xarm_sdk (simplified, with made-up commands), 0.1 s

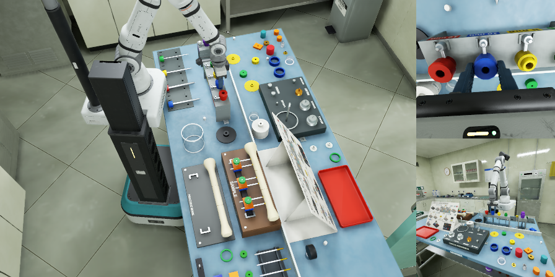R 109 -389 151, 0 -1 -100, 95 30 0, 38. Base. Camera -1108 -520 1466, 56 10 -82, 10 -99 -5
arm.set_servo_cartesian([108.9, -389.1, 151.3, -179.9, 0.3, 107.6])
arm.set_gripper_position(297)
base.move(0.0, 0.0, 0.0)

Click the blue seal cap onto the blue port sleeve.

arm.set_servo_cartesian([108.9, -389.2, 157.7, -180.0, 0.5, 107.6])
arm.set_gripper_position(3)
base.move(0.1, 0.0, 0.0)
